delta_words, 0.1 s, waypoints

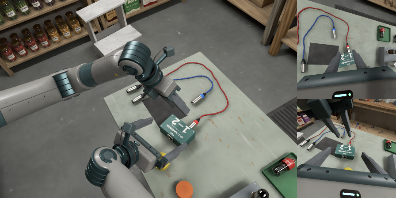R -25 659 339, 55 59 60, 72 3 -69, 128. L 25 645 427, 43 90 -1, 62 -31 -72, 50. Camera 770, -10 81 58, 99 12 0

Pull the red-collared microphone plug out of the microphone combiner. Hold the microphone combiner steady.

R right 6 down 32 away 20 tipnear 2 cw 2 L right 28 down 44 near 14 tipnear 1 ccw 2 tipleft 3
